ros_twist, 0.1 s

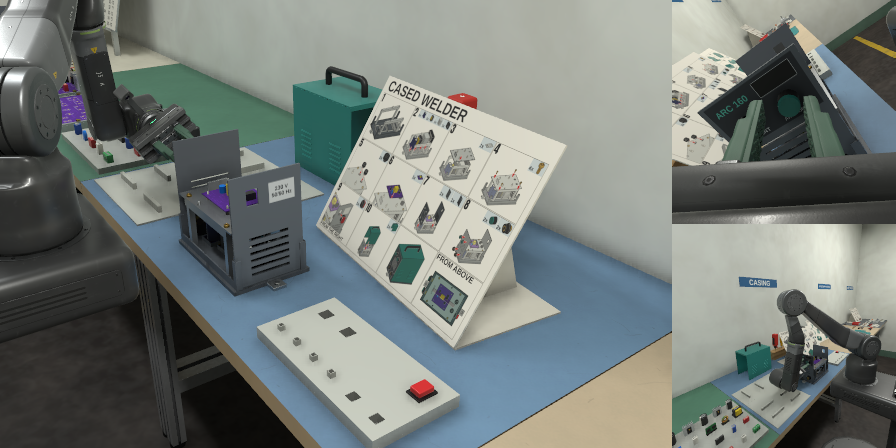R 340 103 955, -2 -100 -2, -87 2 -50, 32. Base. Camera -55 -946 1339, 51 74 -44, 82 -57 0

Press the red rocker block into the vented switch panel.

twist: {linear: {x: -0.008, y: 0.008, z: 0.187}, angular: {x: 0.27, y: 0.10, z: -0.46}}
gripper: {position: 0.032}
cmd_vel: {linear: {x: 0.000, y: 0.000}, angular: {z: 0.00}}
